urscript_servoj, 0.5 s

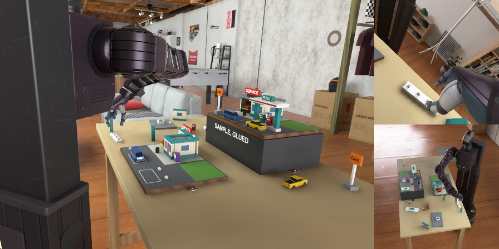R joints 85 -2 -106 65 131 -66 -86, 421 151 913, 0 0 -100, -75 66 0, 23, tips 13 15 104, 13 64 105, 5 36 62, -8 33 56, -18 33 50. Torso joints 683. Base. Camera -456 -495 1187, 91 35 -25, 36 -93 3
servoj([1.4910, -0.0352, -1.8417, 1.1286, 2.2853, -1.1602, -1.4934])
rq_move(183)
set_thumb([0.013, 0.015, 0.104])
set_index([0.013, 0.064, 0.105])
set_middle([0.005, 0.036, 0.062])
set_ring([-0.008, 0.033, 0.056])
set_little([-0.018, 0.033, 0.050])
set_torso([0.683])
set_base([0.000, 0.000, 0.0000])

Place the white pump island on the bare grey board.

servoj([1.3318, -0.0476, -1.7390, 1.0428, 2.1062, -1.2032, -1.5115])
rq_move(182)
set_thumb([0.013, 0.014, 0.104])
set_middle([0.005, 0.037, 0.062])
set_ring([-0.008, 0.034, 0.056])
